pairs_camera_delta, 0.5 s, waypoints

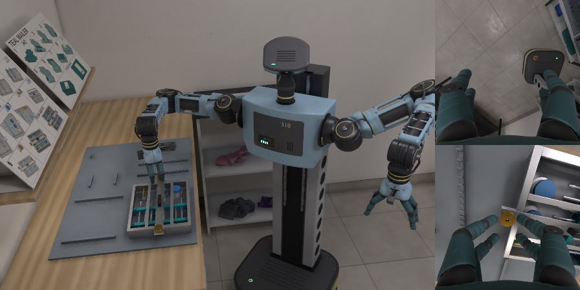R -233 118 1602, 7 85 52, 31 48 -82, 30, tips 18 -23 131, 19 23 131, -19 22 131, -19 -22 131. L 524 211 1275, 6 85 51, -84 -23 48, 112, tips 19 66 131, 19 -66 131, -19 -66 131, -19 66 131. Base. Camera 980, -6 -86 -51

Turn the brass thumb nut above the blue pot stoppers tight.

R: position x=+18 y=+5 z=-11 rotation rx=-5.4 ry=-67.4 rz=-40.7 grip=-1 index index_x=+0 index_y=+0 index_z=+0 middle middle_x=+0 middle_y=+0 middle_z=+0 ring ring_x=+0 ring_y=+0 ring_z=+0 | L: position x=+0 y=+0 z=+0 | base forward=+0 left=+0 turn_left=+0.0
